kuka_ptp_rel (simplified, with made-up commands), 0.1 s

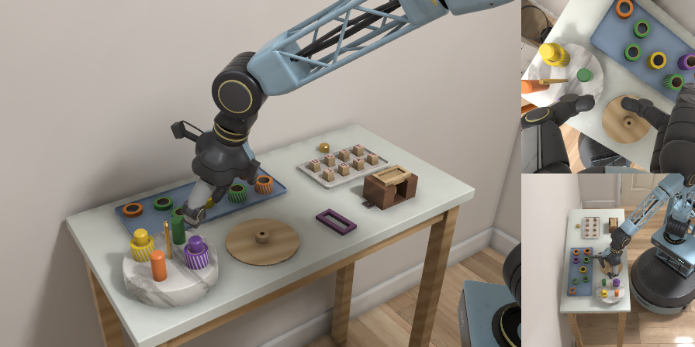R joints -14 7 -22 117 -2 38 97, 652 -84 100, 31 -11 -95, -22 -97 4, 41, tips 0 -33 158, 30 121 160, 0 31 161, -30 121 160. Torso joints 272. Camera 368 702 676, 19 -83 -52, -98 -22 -1

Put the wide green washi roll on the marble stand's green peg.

PTP_REL {A1 2.61, A2 0.77, A3 -0.10, A4 -0.23, A5 2.62, A6 -0.49, A7 -5.58}
GRIP(41.0)
SET_index({index_x 0.0, index_y 1.3, index_z -1.5})
